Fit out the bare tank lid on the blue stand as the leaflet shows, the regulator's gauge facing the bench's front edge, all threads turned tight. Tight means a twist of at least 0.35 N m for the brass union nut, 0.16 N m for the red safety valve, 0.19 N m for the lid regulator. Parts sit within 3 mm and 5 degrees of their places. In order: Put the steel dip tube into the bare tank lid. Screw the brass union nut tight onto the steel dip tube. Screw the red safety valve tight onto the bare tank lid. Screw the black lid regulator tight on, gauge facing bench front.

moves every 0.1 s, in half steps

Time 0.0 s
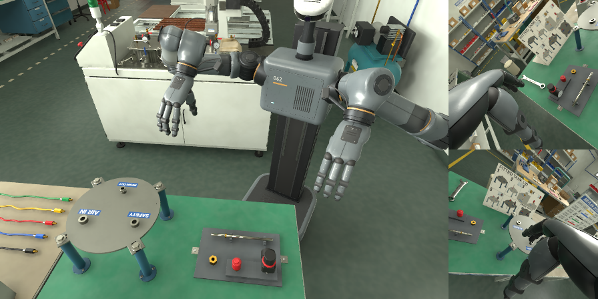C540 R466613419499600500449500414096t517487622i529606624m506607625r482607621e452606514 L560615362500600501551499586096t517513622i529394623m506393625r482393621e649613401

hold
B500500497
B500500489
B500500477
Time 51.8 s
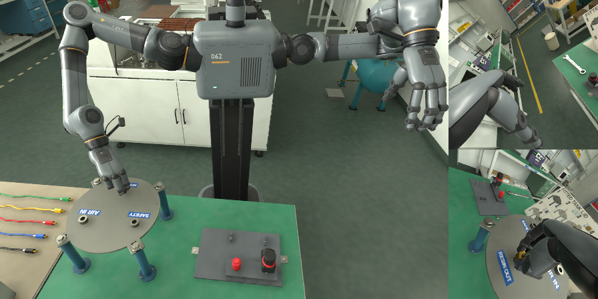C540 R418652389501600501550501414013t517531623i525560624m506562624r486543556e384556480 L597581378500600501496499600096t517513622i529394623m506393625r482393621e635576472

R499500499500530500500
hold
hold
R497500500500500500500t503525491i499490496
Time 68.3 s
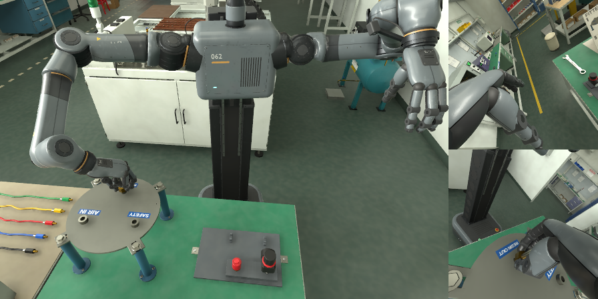C540 R417652389500600502595500531014t517531623i525561624m506562625r486542557e384568453 L597581378500600501496499600096t517513622i529394623m506393625r482393621e635576472

R500498503499548499500t503524491i499491497
R500500500500548500500t502521493i500493498m500487494
R500500500499546501500t503523491i499492497m500486493
R501498501499546501500t503526490i499490497m500484493
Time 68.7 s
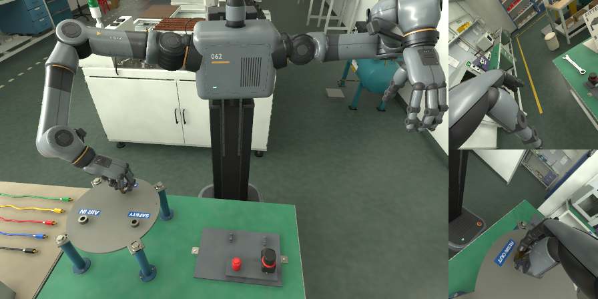C540 R417652390500600502600500496014t515531623i525561624m506562625r486543557e383565462 L597581378500600501496499600096t517513622i529394623m506393625r482393621e635576472

R500500500500546500500t504527489i499490496m500483492
R500500500499548499500
R500498500499548499500t506527489
R500498497500548500500
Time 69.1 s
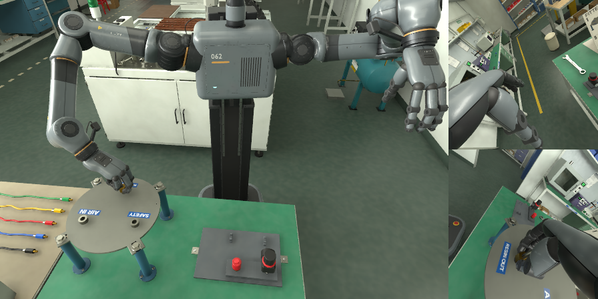C540 R418652390501600502592499461014t513531623i525560623m506563625r486543557e383561469 L597581378500600501496499600096t517513622i529394623m506393625r482393621e635576472

R500500497500548500500
R497498497499548501500t510528489i499493497m500481491
R497498497499548501500
R498500496500544500500
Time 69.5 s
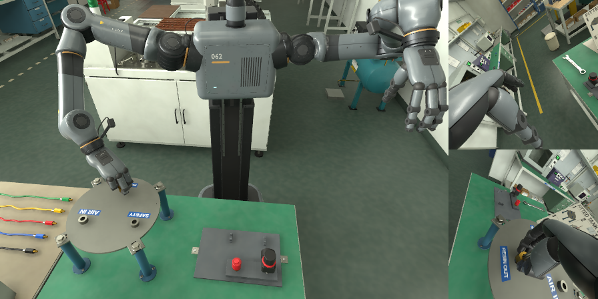C540 R419652390501600501573500432013t511531623i525559623m506564625r486543557e384558476 L597581378500600501496499600096t517513622i529394623m506393625r482393621e635576472

R497498497500528500500t512528489i499494498
R496498496
R499500499t512528489i499490497
R504500504500500500500i499487496m500487493
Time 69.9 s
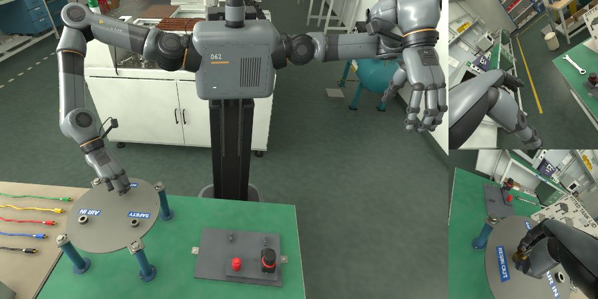C540 R417652389501600501567500426012t516532623i525563624m506558623r486543557e384557477 L596581378500600501496499600096t517513622i529394623m506393625r482393621e635576472

hold
hold
Rt506521493i499490497m500491496
Rt502507498i500497499m500497499
R506500505501496501500t500499500i500501500m500501500
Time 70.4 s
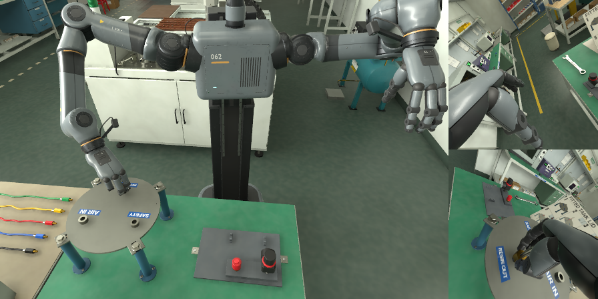C540 R418652389501600500567500426014t515531623i525564624m506559624r486543557e384557477 L596581378500600501496499600096t517513622i529394623m506393625r482393621e635576472

R504500504501494501500t500499500i500501500m500501500
R504500504501494499500t501499500i500502500m500502500
Rt501498500i500502500m500502500
R503492503500500500500t501495500i501506500m500507500r500499501
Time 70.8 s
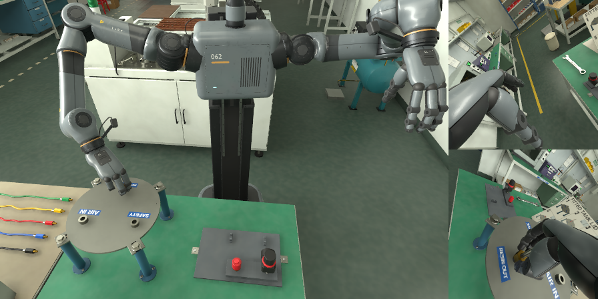C540 R418652389501600501569500427019t516528623i525566624m506562624r486543557e384557477 L597581378500600501496499600096t517513622i529394623m506393625r482393621e635576472

R503478503500504500500t501489500i501510500m500513500r500499505
R501456501t501492500i501507500m500513500r500497507
R501440501i500503500m500507500r500498507
R504434498501492501500m500501500r500499505e505492521
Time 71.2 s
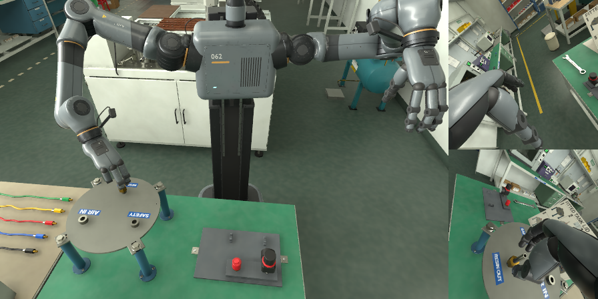C540 R418641389501600501568500427038t517520623i526574625m506575624r487540564e385554481 L597581378500600501496499600096t517513622i529394623m506393625r482393621e635576472

R508438494500484500500
R518454487500470500500
R529474483500454500500t500501500r500500501
R537490480500442500500
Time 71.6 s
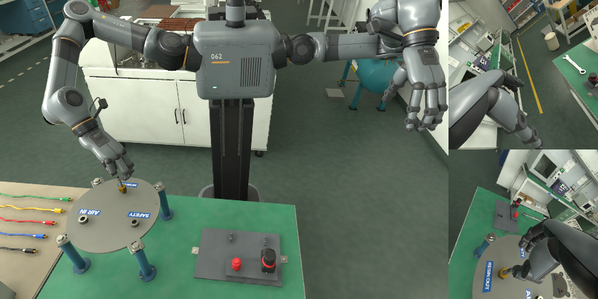C540 R423633387500600501585500448037t517520623i526574624m506574624r487540566e385556479 L597581378500600501496499600096t517513622i529394623m506393625r482393621e635576472

R540502477500436500500
R544506476500434500500
R544506476503432500500
R543504477501432501500
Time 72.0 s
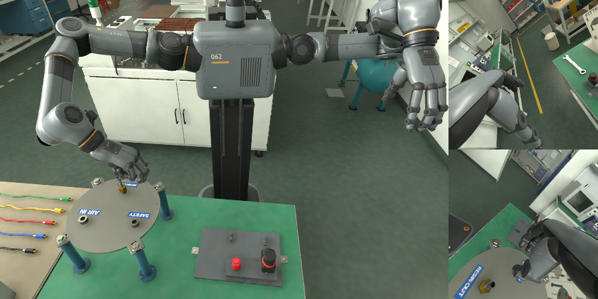C540 R432634382500600501600500497037t517520623i526574624m506574624r487540567e383563461 L597581378500600501496499600096t517513622i529394623m506393625r482393621e635576472

R543504477500434500500e517528414
R544504479500434500500e525522414
R544504479500434500500
R543504477500434500500
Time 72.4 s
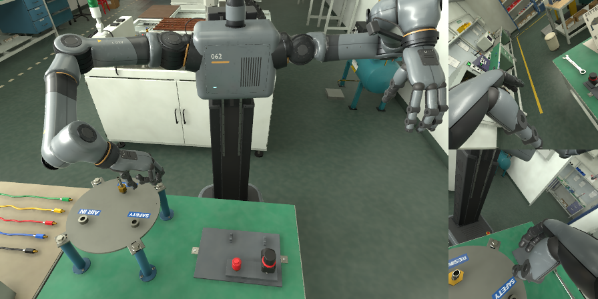C540 R442635377500600501589499546037t517520623i526574624m506574624r487540567e389569442 L597581378500600501496499600096t517513622i529394623m506393625r482393621e635576472

R543504477500434500500
R543504477499434501500
R543504477499434501500
R544504479500434503500
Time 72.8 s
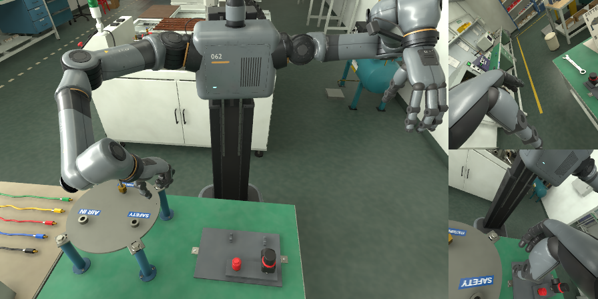C540 R451636372500600501554499584037t517520623i526574624m506574624r487540567e400574425 L597581378500600501496499600096t517513622i529394623m506393625r482393621e635576472

R544504479500432503500
R543504477500432500500
R543506477500434500500
R543506477499434501500e569494458
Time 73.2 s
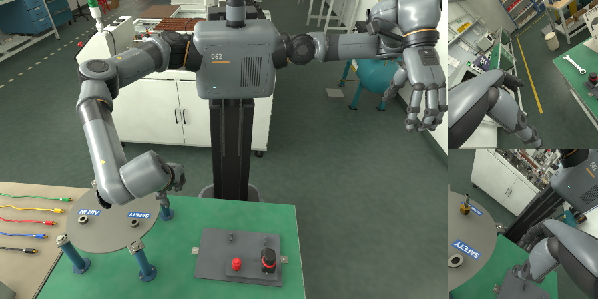C540 R460637367499600501506499600037t517520623i526574624m506574624r487540567e415576412 L597581378500600501496499600096t517513622i529394623m506393625r482393621e635576472

R544506479499434501500e575472463
R542510479499434501500e574464470
R539514479499432499500e571466476
R536520482499432499500e564474481
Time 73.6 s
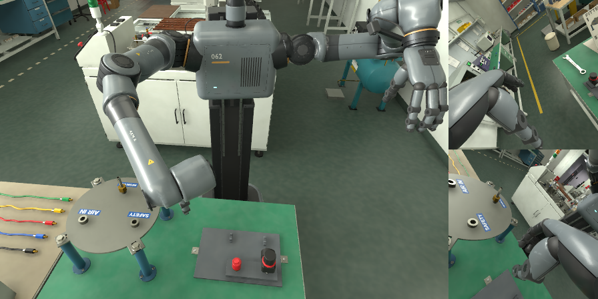C540 R469639362499600501456499590037t517520623i526574624m506574624r487540567e431570405 L597581378500600501496499600096t517513622i529394623m506393625r482393621e635575472

R532528483499432501500
R532530483500434500500
R532532483500434500500
R532532483499432499500
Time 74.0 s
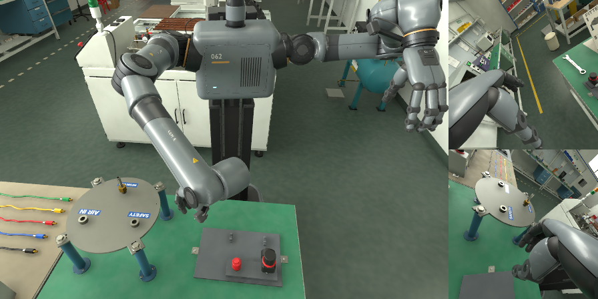C540 R476646358499600501417498556037t517520623i526574624m506574624r487540567e442569403 L597581378500600501496499600096t517513622i529394623m506393625r482393621e635576472

R533532485499432499500
R533534485497434500500
R532534483497434500500
R532532483500432500500
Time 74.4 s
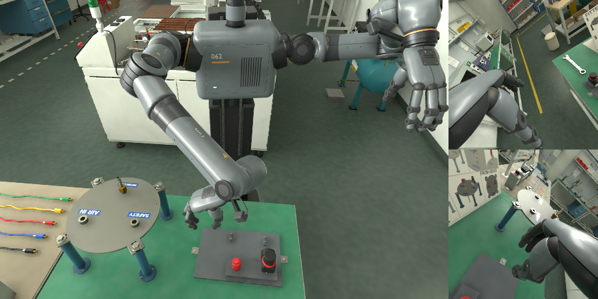C540 R484654354499600500400499508037t517520623i526574624m506574624r487540567e448568402 L597581378500600501496499600096t517513622i529394623m506393625r482393621e635576472

R532530483500432500500
R531532485500434500500
R531532485499434499500
R532532483499434499500
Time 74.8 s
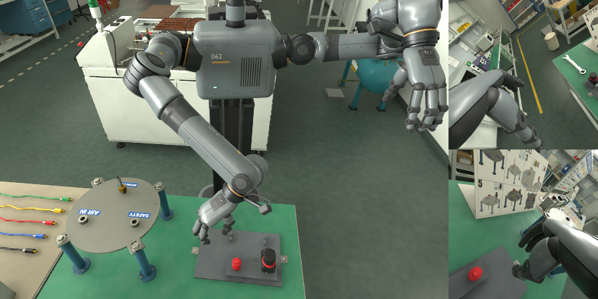C540 R491661351499600500409499458037t517520623i526574624m506574624r487540567e450568402 L597581378500600501496499600096t517513622i529394623m506393625r482393621e635576472

R532532483499434499500
R531534485499432499500
R531534485500432497500
R532532483501434499500
